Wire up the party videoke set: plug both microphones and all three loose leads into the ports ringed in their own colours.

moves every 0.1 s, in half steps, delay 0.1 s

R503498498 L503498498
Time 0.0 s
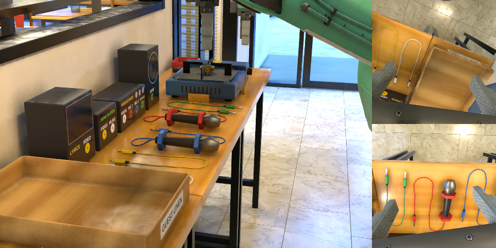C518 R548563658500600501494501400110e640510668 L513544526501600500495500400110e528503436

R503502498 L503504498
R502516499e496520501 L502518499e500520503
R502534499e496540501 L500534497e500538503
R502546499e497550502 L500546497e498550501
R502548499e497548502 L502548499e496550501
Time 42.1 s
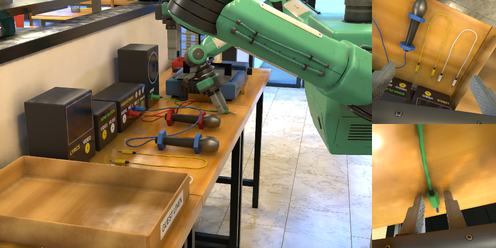C518 R536630690546586479542500591028e591544728 L495560580501600500495500400110e510519490

hold
hold
hold
hold
R503492498
R502480499
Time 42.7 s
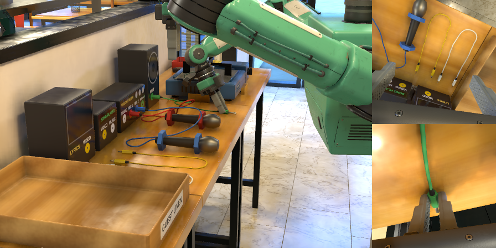C518 R536630690545587479542500591014e592544729 L495560580501600500495500400110e510519490

R498460497500504500500
R493446495500514500500
R482438494500532500500
R472438494499550498500
R467450493499560498500
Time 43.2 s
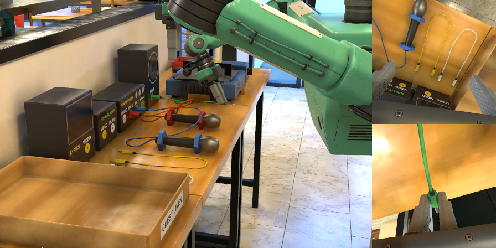C518 R534620689542587474552501585014e597546729 L495560580501600500495500400110e510519490

R464466490500564500500
R464478490500564500500
R464484490500564500500
R464490490500564500500
R466492489499564498500
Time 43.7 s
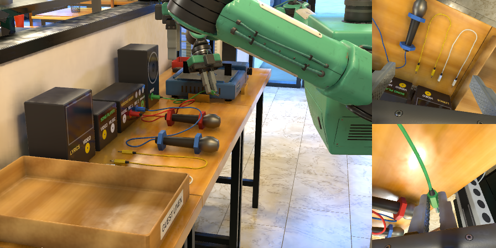C518 R524612687521587455590501543014e603555731 L495560580501600500495500400110e510519490

R465494492499564498500
R465494492502564499500
R467496490502564499500
R466496489500564500500
R464498490500564500500
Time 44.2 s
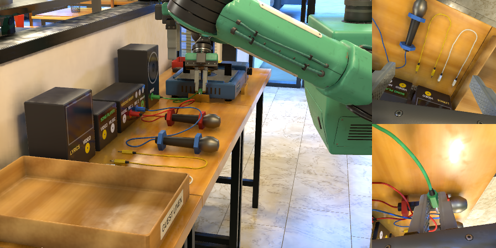C518 R514611685493587451599500486014e609575730 L495560580501600499495500400110e510519490

R465498492500564500500
R465498492500564500500
R464498490500564500500
R464500490500564500500
R465502492500564500500
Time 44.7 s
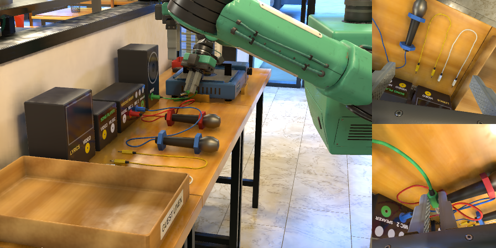C518 R504611683467587463575500433014e610580730 L495560580501600499495499400110e510519490

R465502492500564500500
R465504492500564500500e461354505
R467508493500564500500e440326492
R467514493502564499500e419344478
R465524492499564498500
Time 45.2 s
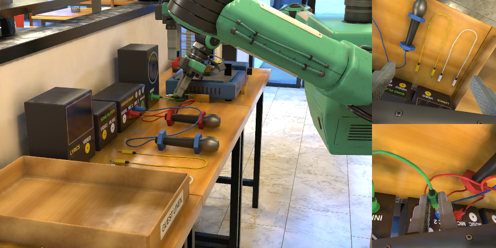C518 R494613681452587488525501403014e602552731 L495560580501600499495499400110e510519490

R463534491499562498500
R459534497500552500500
R459528500500538500500
R468514502498520501500
R484504502
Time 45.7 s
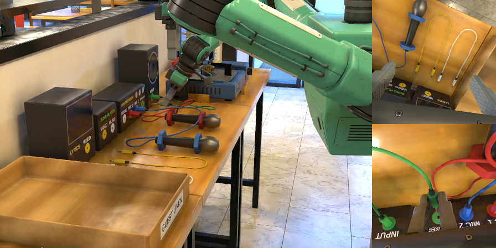C518 R483621680453587512477501403014e577530721 L495560580501600499495499400110e510519490

R496498501
hold
hold
hold
R493496501
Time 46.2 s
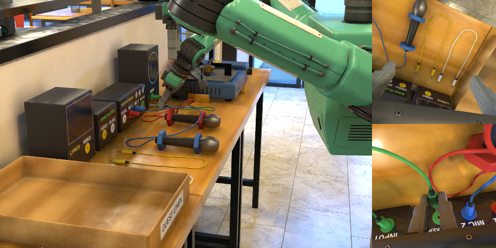C518 R481622680453587513474500403014e574530720 L495560580501600499495500400110e510519490

R485496504501502502500
R482496504
R485498504
R490496503
R491496502
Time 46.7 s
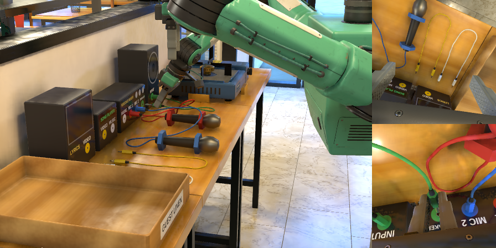C518 R477622681452587514473501404014e571529719 L495560580501600500495500400110e510519490

R493496501
R493498501
R493498501
R494496499
hold
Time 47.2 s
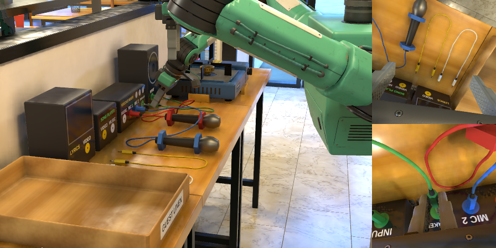C518 R475622682452587514473500404014e570529718 L495560580501600499495500400110e510519490

R500498500
hold
hold
R490498503
R477498506
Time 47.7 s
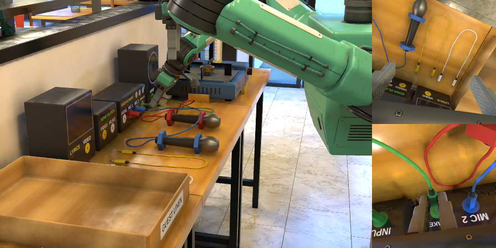C518 R474622682452587514473500404014e569528718 L495560580501600500495500400110e510519490

R472496507
R472496507
R472498510
R472498510
R479498506
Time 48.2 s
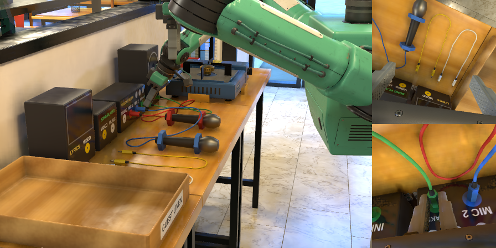C518 R468622684453587513473500404014e565527716 L495560580500600500495500400110e510519490

R482496506
hold
hold
R492496503
R503496500
R504496499
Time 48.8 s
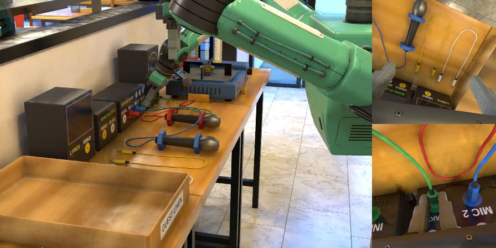C518 R468622684454588513474500404014e564527715 L495560580501600500495500400110e510519490

hold
hold
hold
hold
hold
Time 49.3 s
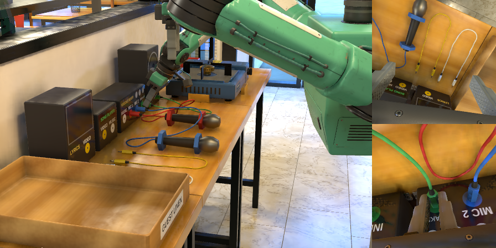C518 R468622684453587513473500404014e565527716 L495560580501600500495500400110e510519490

R504496499
hold
hold
R503496500501500502512
hold
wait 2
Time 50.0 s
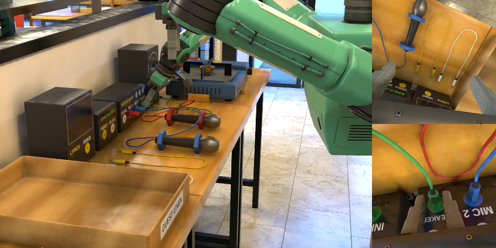C518 R468622684452587514474500404026e566528716 L495560580501600499495500400110e510519490

R500498497
hold
hold
hold
R508484497 L494512502501500504460
R515466496 L484530505501502507460
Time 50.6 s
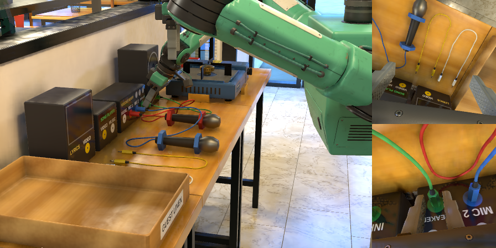C518 R468622684452587514473501404026e565528716 L495560580501600499495500400110e510519490

R524438499 L472556510501504514460
R530414502 L458576515502504522460
R532400508e563490519 L451590519501506524463
R532396515 L447594519503506526500
R542400520 L447596519504506525500
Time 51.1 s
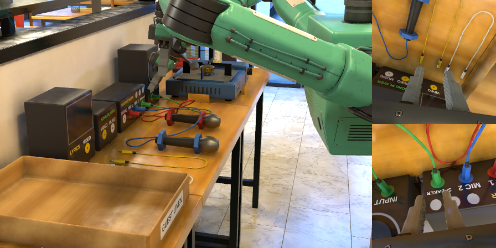C518 R474605685452587514473501404026e577524719 L486576584487599500492499400025e506525492

R551404523 L447594519504506525500e484538515
R561412526 L447594519504506525500
R571420528 L447594519504506528500
R574428528 L447596519504506528500
R572438527499500498500 L450594517504506525500
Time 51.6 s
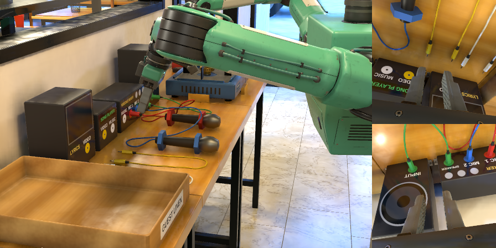C518 R488581692452586514474501404026e598532726 L471602589465594504487500401025e502536496

R556454519 L457592514505504519500
R537472511 L467584510504502515500
R518484506 L482562504502502509500
L496536501
L502514499501500502500
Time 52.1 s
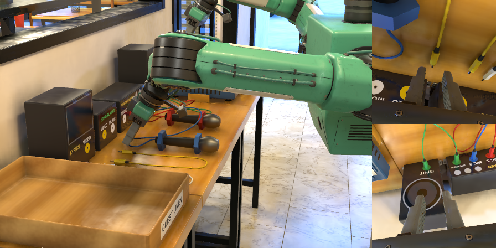C518 R501571696452587513474500404026e607548730 L461624593451587508483500401025e499548501

hold
hold
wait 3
L503496498
hold
hold
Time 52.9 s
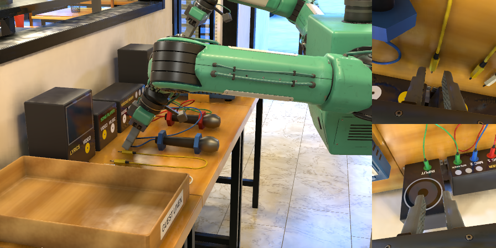C518 R501571697452587513473500404026e607547730 L461626593451587508483500401025e499550501

R503498498
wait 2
L502506499
L502516499
L500524500
L500522500500502500500
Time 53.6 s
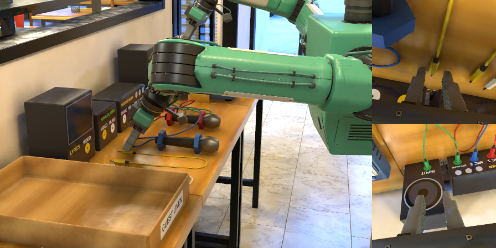C518 R501571697452587513473500404026e607548730 L461628593451587508483500401025e499550501

L502514499
hold
L502500499
L502500499500500500475
hold
hold
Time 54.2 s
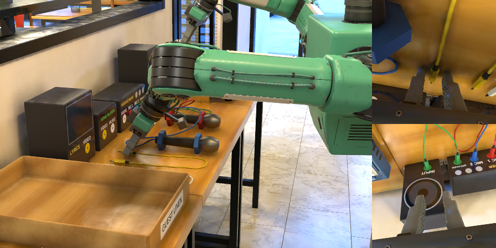C518 R501571697452587513473500404026e607548730 L461631593451587509482500402022e498553502

L500500497
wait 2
L500488497
L500472497
L504444505501502502500
L507432515501504502500
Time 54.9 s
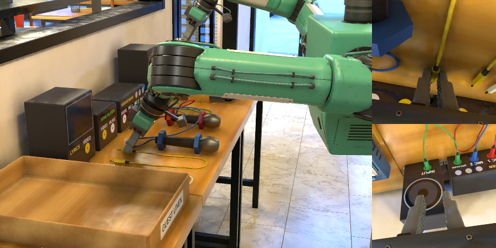C518 R501571697452587513473500404026e607548730 L461629593451587509482500402011e499551501

L505460532500510500500
L501500543500514500500
L493514533
L487508516501504502500
L488502502
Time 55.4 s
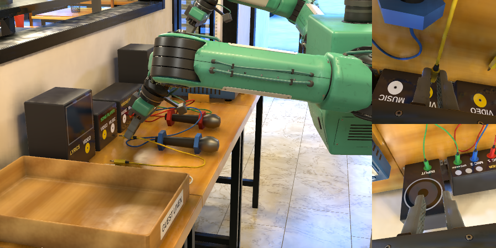C518 R501571697452587513473500404026e607548730 L461622601452587513475500403011e499548506

hold
hold
hold
L489496506
L476496511
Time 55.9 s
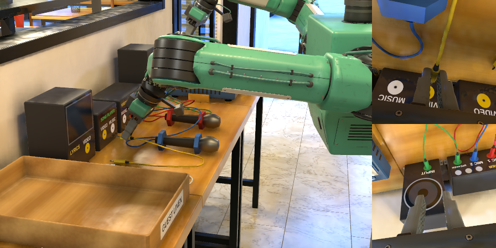C518 R501571697452587513473500404026e607548730 L459623601451586513474500403011e499549506

L470498511
L472498507
L478496505
L482496504
L487498503
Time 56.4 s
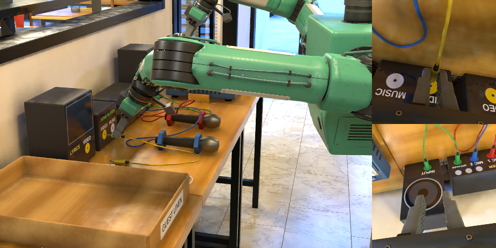C518 R501571697452587513473500404026e607548730 L452623604451586513474500403011e499551510

L491498502
L496498501
L494498499
hold
hold
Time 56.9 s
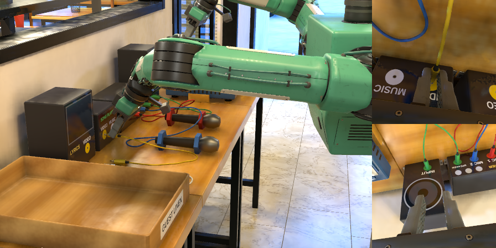C518 R501571697452587513473500404026e607548730 L449623605451586513474500403011e499551511

hold
L490498500
L482498504
L478500505
L478500505
L481500502
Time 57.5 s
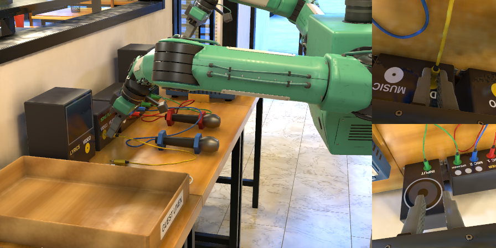C518 R501571696452587513473500404026e607547730 L448622605452587513475500403011e499552512

hold
hold
L496500498
L505500496
L508500497
hold
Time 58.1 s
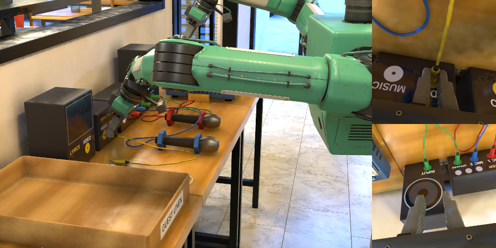C518 R501571697452587513473500404026e607547730 L447623605452586513474500403011e499552512

hold
L503498498499500498515
hold
hold
hold
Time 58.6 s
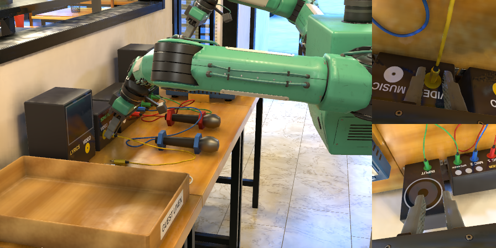C518 R501571697452587513473500404026e607548730 L447623605451586513474500403026e499552512

hold
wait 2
L509484495
L518468488
L527458460500498500500
L534462427500494500500
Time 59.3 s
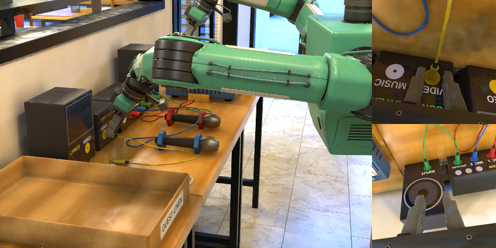C518 R501571697452587513473500404026e607548730 L449620604451586513475500403026e499550510

L531480401500492500500e508470414
L528504391500490500500
L524532399500490500500
L521548420499492498500
L512546454
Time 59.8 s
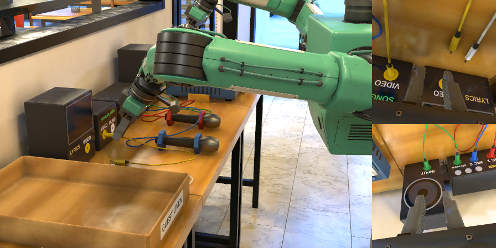C518 R501571696452587513473500404026e607548730 L456618581450586510481500402026e501544489

L506532482
L503516498500500500500
L502504499
hold
hold
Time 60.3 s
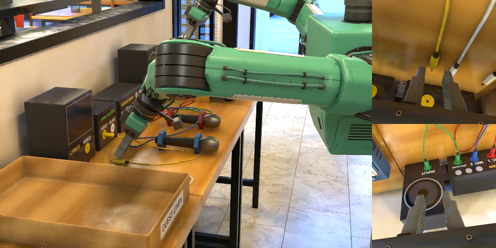C518 R501571697452587513473500404026e607548730 L458625575451587508483500401026e501548485

L500510500
L498522501
L498528501
L500522500
L502512499
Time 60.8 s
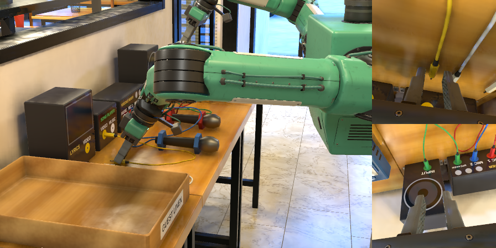C518 R501571697452587513473500404026e607548730 L457630576451587508483500401026e501550486

L502506499
hold
hold
L502500499500500500475
hold
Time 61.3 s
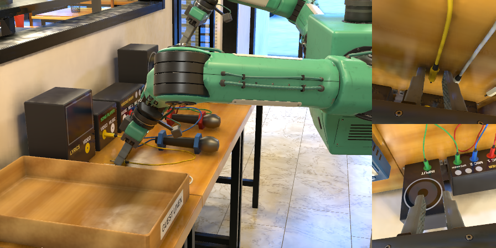C518 R501571696452587513473500404026e607548730 L457631576451587508483500401025e501552486

hold
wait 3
L502488496
L502474496
L499446496500502500500
L496432495500506500500
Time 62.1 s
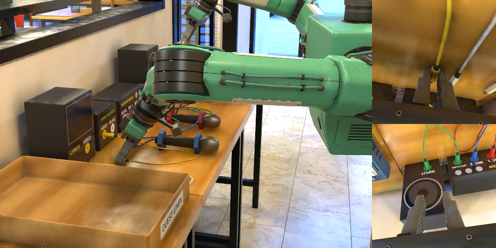C518 R501571697452587513473500404026e607548730 L458629576451587508483500401011e501550486

L485456491500510500500
L474496487501514502500
L471512490501510502500
L479508499
L490500503
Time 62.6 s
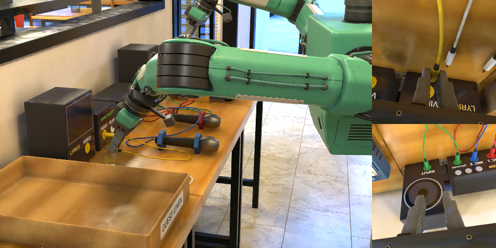C518 R501571696452587513473500404026e607548730 L453622574451586513475500403011e502547481

hold
hold
hold
L488500504
L476500509
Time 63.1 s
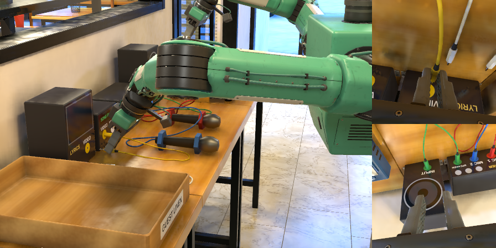C518 R501571696452587513473500404026e607548730 L451622574451586513475500403011e502548482

L472500510
L472498507
L478498505
L482498504
L487498503
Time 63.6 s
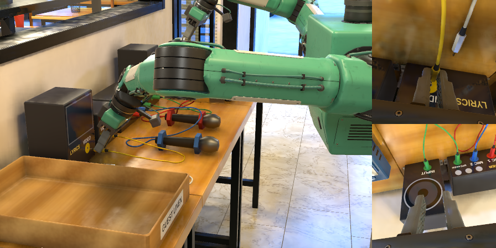C518 R501571697452587513473500404026e607548730 L444623577451586513475500403011e501549486

L491496502
L494496499
L494498499
L496500498
hold
